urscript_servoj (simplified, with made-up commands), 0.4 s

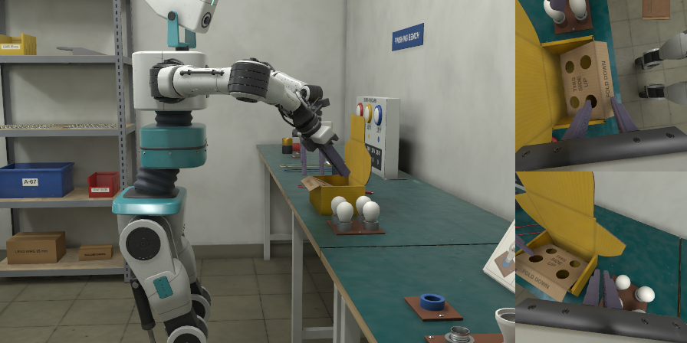R joints 91 51 -104 118 -131 53 61, 544 -143 144, 60 25 -76, 38 -93 -1, 8. L joints 96 28 -106 92 -80 68 -28, 486 73 111, 1 -17 -98, -100 -2 0, 46. Torso joints 380. Base. Camera 215 -1751 393, 5 99 -15, 100 -5 0
right: servoj([1.5949, 0.8955, -1.8178, 2.0664, -2.2849, 0.9170, 1.0669])
right: rq_move(239)
left: servoj([1.6837, 0.4848, -1.8477, 1.6012, -1.3956, 1.1882, -0.4811])
left: rq_move(163)
set_torso([0.380])
set_base([0.000, 0.000, 0.0000])

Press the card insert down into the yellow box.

right: servoj([1.6225, 0.8598, -1.8674, 2.0189, -2.1681, 0.7009, 0.7872])
right: rq_move(255)
left: servoj([1.6962, 0.4806, -1.8669, 1.6003, -1.3834, 1.1748, -0.4837])
set_base([0.000, 0.000, 0.0001])
